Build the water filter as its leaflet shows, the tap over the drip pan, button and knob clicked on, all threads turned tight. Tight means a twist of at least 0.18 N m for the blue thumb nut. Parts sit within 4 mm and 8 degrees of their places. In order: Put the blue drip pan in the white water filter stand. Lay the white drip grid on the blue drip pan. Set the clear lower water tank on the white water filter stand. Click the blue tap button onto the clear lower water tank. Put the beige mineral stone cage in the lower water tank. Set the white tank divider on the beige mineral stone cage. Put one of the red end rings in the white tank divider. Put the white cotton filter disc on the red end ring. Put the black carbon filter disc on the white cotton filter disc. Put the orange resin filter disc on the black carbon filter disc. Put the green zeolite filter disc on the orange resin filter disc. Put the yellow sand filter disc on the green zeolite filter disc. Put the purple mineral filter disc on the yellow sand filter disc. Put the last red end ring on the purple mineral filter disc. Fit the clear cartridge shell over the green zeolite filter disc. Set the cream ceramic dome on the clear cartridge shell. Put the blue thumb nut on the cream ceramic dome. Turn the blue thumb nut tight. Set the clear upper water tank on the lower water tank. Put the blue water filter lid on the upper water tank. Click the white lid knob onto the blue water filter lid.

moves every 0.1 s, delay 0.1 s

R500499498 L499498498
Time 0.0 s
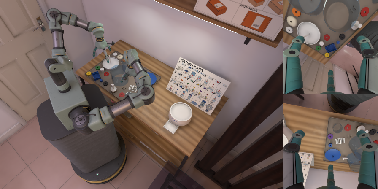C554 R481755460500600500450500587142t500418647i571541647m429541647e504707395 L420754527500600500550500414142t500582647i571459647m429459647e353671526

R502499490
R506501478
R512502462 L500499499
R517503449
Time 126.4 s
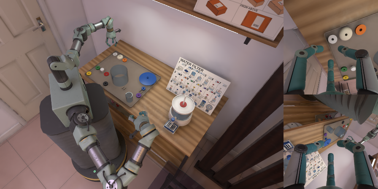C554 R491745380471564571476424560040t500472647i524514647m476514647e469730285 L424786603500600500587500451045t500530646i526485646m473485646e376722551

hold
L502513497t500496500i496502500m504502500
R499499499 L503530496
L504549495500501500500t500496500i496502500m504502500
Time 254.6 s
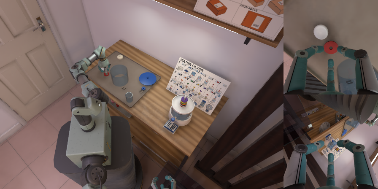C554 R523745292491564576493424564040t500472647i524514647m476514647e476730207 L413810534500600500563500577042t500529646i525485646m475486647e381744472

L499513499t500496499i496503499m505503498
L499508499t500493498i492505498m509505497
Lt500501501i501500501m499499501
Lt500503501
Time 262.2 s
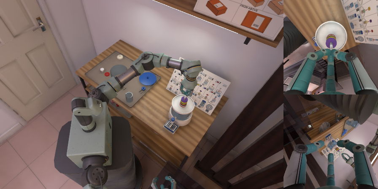C554 R523745292491564576493423564040t500472647i524514647m476514647e476730207 L570744425500600500562500578000t500509647i507497647m495497647e505697452

L498499502
hold
hold
L498483502t500497498m503502497
L494469505t500503499i502499499m498499499
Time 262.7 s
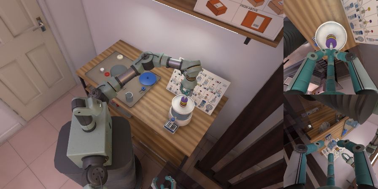C554 R523745292491564576493423564040t500472647i524514647m476514647e476730207 L570744425500600500562500578000t500509647i507497647m495497647e505697452

L480462514t500513500i512494500m487493500
L463469525t500519500i518490500m480489500
L450487535t500517501i517490501m482490501
L443503541i510493500
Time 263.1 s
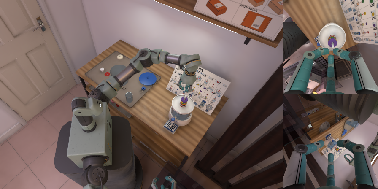C554 R524745292491564576493423564040t500472647i524514647m476514647e476730207 L565734429500600500562500578019t500519646i516493646m486492646e500691454

L441515542t500503500i504497500m496497500
L441518542m499499500
L441518541
L441518541i499500500
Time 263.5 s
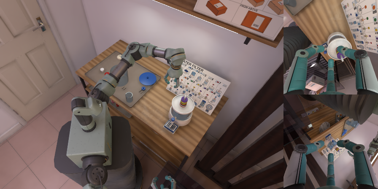C554 R523745292491564576493423564040t500472647i524514647m476514647e476730207 L546737442501600500562500578041t500529647i525486646m475486647e484695471

L440519541
L440519541500501501500t500499500m501500500
L440518541
L441518541
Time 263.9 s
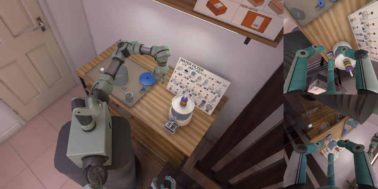C554 R523745292491564576493423564040t500472647i524514647m476514647e476730207 L527744456501600499562500578041t500528646i525486646m475486647e464702484

L441518541
L441519541
L441519541
L441519541
